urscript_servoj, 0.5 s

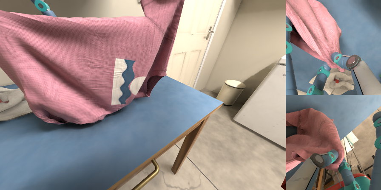R joints 117 77 -89 117 120 -89 -122, 373 -249 328, 1 0 -100, -100 -7 -1, 0, tips 0 1 123, 75 0 122, 0 10 126, -83 0 119. L joints 95 38 -64 100 -80 99 -103, 411 70 261, 0 1 -100, -99 10 0, 0, tips 0 5 124, 77 0 122, 0 -9 126, -80 0 120. Torso joints 436. Base. Head -29 34. Camera 155 -42 246, 72 -39 -57, -48 -88 0
servoj([2.0470, 1.3379, -1.5575, 2.0403, 2.1001, -1.5494, -2.1366]) # right
rq_move(255) # right
set_thumb([0.000, 0.001, 0.123]) # right
set_index([0.075, 0.000, 0.122]) # right
set_middle([0.000, 0.010, 0.126]) # right
set_ring([-0.083, 0.000, 0.119]) # right
servoj([1.6512, 0.6602, -1.1197, 1.7447, -1.3900, 1.7307, -1.7973]) # left
rq_move(255) # left
set_thumb([0.000, 0.005, 0.124]) # left
set_index([0.077, 0.000, 0.122]) # left
set_middle([0.000, -0.009, 0.126]) # left
set_ring([-0.080, 0.000, 0.120]) # left
set_torso([0.436])
set_base([0.000, 0.000, 0.0000])
set_head([-0.4987, 0.6010])

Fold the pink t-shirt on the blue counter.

servoj([2.1382, 1.2438, -1.4921, 1.8992, 2.1560, -1.6386, -2.1164]) # right
set_thumb([0.000, 0.028, 0.100]) # right
set_middle([0.000, -0.032, 0.086]) # right
set_ring([-0.085, 0.000, 0.117]) # right
servoj([1.7772, 0.8095, -1.1277, 1.8075, -1.2639, 1.7422, -1.7700]) # left
set_thumb([0.000, -0.024, 0.101]) # left
set_middle([0.000, 0.033, 0.086]) # left
set_ring([-0.084, 0.000, 0.117]) # left
